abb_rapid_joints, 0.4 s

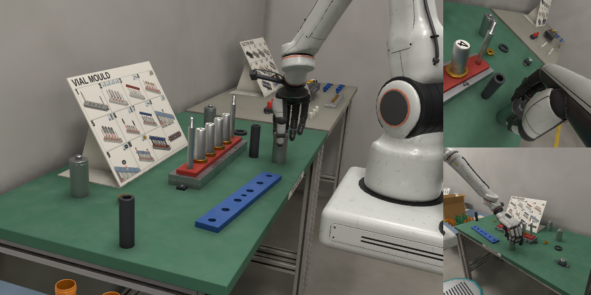R joints 37 11 131 -80 24 95, 435 -358 80, 0 -1 -100, 33 -94 1, 34, tips 22 39 176, 30 94 178, 6 94 178, -17 89 172, -39 92 155. Torso joints 507. Base. Camera 31 1015 480, 38 -88 -30, -91 -41 5
MoveAbsJ [37.3,10.7,130.9,-80.3,23.7,95.0], vmax, fine, tool0;
g_MoveTo 33.6;
Set_thumb [21.6,39.4,175.9];
Set_index [30.2,94.2,177.6];
Set_middle [5.5,94.3,178.1];
Set_ring [-17.3,89.4,172.5];
Set_little [-39.1,92.2,155.3];
Set_torso [507.1];
Set_base [0.0,0.0,0.0];

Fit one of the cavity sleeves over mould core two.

MoveAbsJ [37.0,7.8,130.7,-72.3,23.1,84.7], vmax, fine, tool0;
g_MoveTo 18.9;
Set_thumb [24.7,65.0,168.0];
Set_index [29.3,78.4,173.6];
Set_middle [6.5,83.6,175.0];
Set_ring [-17.3,87.6,172.5];
Set_little [-39.1,90.5,155.3];
